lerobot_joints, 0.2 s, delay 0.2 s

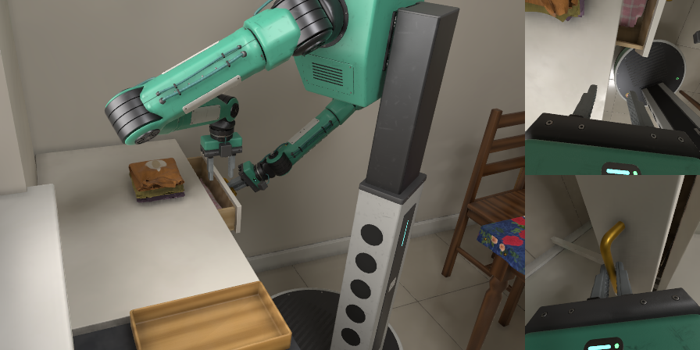R joints 18 24 -81 73 -52 -28 -8, 470 -42 697, 70 42 -57, 32 53 78, 12. L joints 47 51 -96 127 45 -78 51, 322 194 907, -1 1 -100, -53 -85 0, 50. Torso joints 836. Base. Camera -490 1203 1633, 48 -73 -49, -81 -58 7
{"right_j1.pos": 18.3, "right_j2.pos": 23.8, "right_j3.pos": -80.9, "right_j4.pos": 73.2, "right_j5.pos": -52.3, "right_j6.pos": -27.8, "right_j7.pos": -7.8, "right_grip.pos": 11, "left_j1.pos": 47.4, "left_j2.pos": 50.5, "left_j3.pos": -96.1, "left_j4.pos": 126.7, "left_j5.pos": 44.6, "left_j6.pos": -77.6, "left_j7.pos": 50.8, "left_grip.pos": 45, "t1.pos": 836.1, "forward.pos": 0.0, "left.pos": 0.0, "turn_left.pos": 0.0}

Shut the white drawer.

{"right_j1.pos": 20.8, "right_j2.pos": 17.9, "right_j3.pos": -80.7, "right_j4.pos": 67.8, "right_j5.pos": -49.4, "right_j6.pos": -27.1, "right_j7.pos": -9.7, "right_grip.pos": 7, "left_j1.pos": 47.4, "left_j2.pos": 50.6, "left_j3.pos": -96.1, "left_j4.pos": 126.7, "left_j5.pos": 44.6, "left_j6.pos": -77.5, "left_j7.pos": 50.7, "left_grip.pos": 45, "t1.pos": 836.2, "forward.pos": -0.1, "left.pos": -0.1, "turn_left.pos": 0.0}
